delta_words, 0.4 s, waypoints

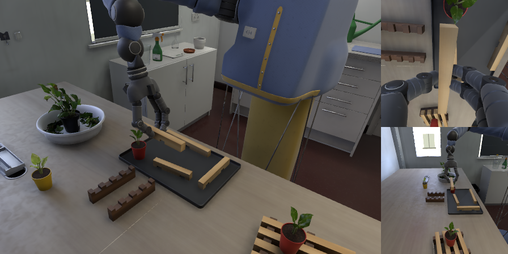R -100 441 723, 26 95 -15, 61 -4 79, 15, tips 0 -19 176, 15 18 178, -15 19 178. Camera 626, 2 51 86, 100 -4 0

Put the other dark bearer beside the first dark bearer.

R left 61 down 13 near 89 cw 2 tipleft 1 close 15t500529486i500476489m500476490
